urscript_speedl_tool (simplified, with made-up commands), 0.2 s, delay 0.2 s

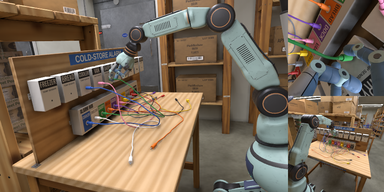R -156 156 963, -54 82 20, -77 -58 28, 33, tips 0 28 101, 20 11 146, -19 11 147. Base. Camera 371, -2 26 97, 100 8 0

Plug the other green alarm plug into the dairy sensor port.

speedl(in_tool([0.000, 0.000, 0.000, 0.00, 0.00, 0.00]), a=5)
rq_move(213)
set_thumb([0.000, 0.000, 0.000])
set_index([-0.013, -0.007, -0.006])
set_middle([0.013, -0.007, -0.005])
set_base([0.000, 0.000, 0.00])
